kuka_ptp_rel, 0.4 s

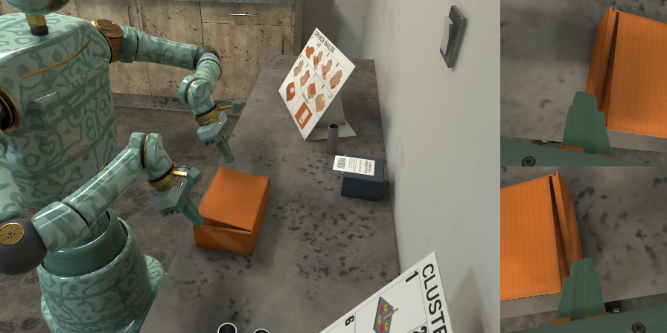R joints 73 42 -74 121 81 -104 104, 499 -140 114, 42 9 -90, 7 -100 -7, 0. L joints 77 38 -79 121 83 -107 115, 492 123 113, 42 -5 -91, 1 -100 6, 0. Torso joints 272. Base. Camera 813 -772 758, -23 78 -58, 96 27 -2

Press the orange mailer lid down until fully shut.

R: PTP_REL {A1 0.84, A2 -3.68, A3 1.03, A4 -10.01, A5 10.90, A6 2.28, A7 -7.36}
L: PTP_REL {A1 -0.29, A2 -2.33, A3 2.03, A4 -8.96, A5 9.65, A6 4.12, A7 -8.07}
